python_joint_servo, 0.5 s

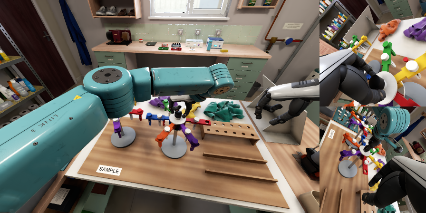R joints 97 74 -72 114 108 -72 -16, 420 -274 371, 0 0 -100, 54 84 0, 9, tips 15 29 124, 15 64 125, 6 43 74. L joints 99 -12 -95 60 70 -114 134, 507 -18 275, 0 0 -100, -39 -92 0, 22, tips 16 -21 124, 15 -73 126, 6 -43 74. Torso joints 365. Base. Head 8 41. Camera 133 11 629, 75 10 -65, 14 -99 0
right.servo_j([1.688, 1.292, -1.256, 1.991, 1.893, -1.256, -0.273])
right.gripper.move(0.009)
right.move_thumb(0.015, 0.029, 0.124)
right.move_index(0.015, 0.064, 0.125)
right.move_middle(0.006, 0.043, 0.074)
left.servo_j([1.721, -0.216, -1.652, 1.047, 1.221, -1.997, 2.334])
left.gripper.move(0.022)
left.move_thumb(0.016, -0.021, 0.124)
left.move_index(0.015, -0.073, 0.126)
left.move_middle(0.006, -0.043, 0.074)
torso.move(0.365)
base.move(0.000, 0.000, 0.000)
head.move(0.139, 0.712)

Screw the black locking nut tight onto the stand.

left.servo_j([1.720, -0.214, -1.650, 1.048, 1.221, -1.996, 2.335])
left.gripper.move(0.014)
left.move_thumb(0.016, -0.026, 0.124)
left.move_index(0.015, -0.067, 0.126)
